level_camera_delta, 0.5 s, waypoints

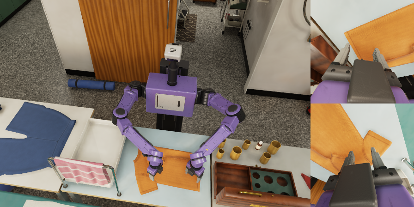R 14 1334 653, 0 100 -1, -57 -1 -82, 52. L 242 1334 646, 0 100 -1, -73 0 69, 72. Base. Camera 2215, 1 73 68, 100 -1 0

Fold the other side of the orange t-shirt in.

R499504495501500500500 L499504495500500500500 B500500500
